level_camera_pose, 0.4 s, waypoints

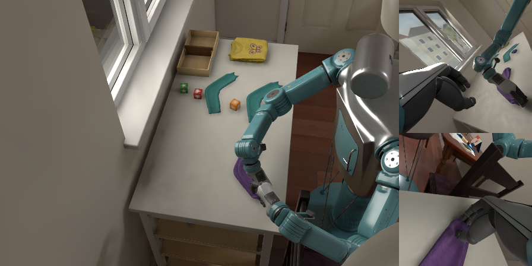R 165 1407 848, -3 100 3, 52 4 -85, 24, tips 15 26 124, 21 66 125, 4 64 125. L 133 1190 710, -23 87 44, 40 50 -77, 27, tips 15 -26 124, 21 -67 125, 4 -68 125. Base. Camera 1423, -4 77 64, 100 6 0
R541852462497600503552504415024t500500500i500500500m500500500 L533797427477587544540550423027t500500500i500500500m500500500 B500500500

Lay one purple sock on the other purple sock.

R541853463497600503552504415009t500507500i500491500m500492500 L533798427m500501500
